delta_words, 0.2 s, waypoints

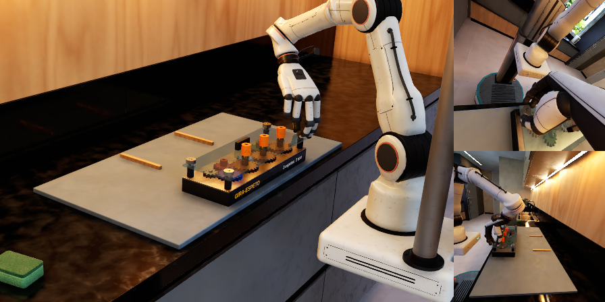R 254 622 1836, -1 100 0, 37 1 -93, 29, tips 21 42 176, 34 92 179, 9 92 178, -14 57 90, -31 56 82. Base. Camera 736, 2 36 93, 100 -5 0

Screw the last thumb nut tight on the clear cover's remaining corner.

R left 1 down 1 near 1 ccw 28 tipright 1 open 1t500500500i500500500m500499500r500500503l501500502 B500500500
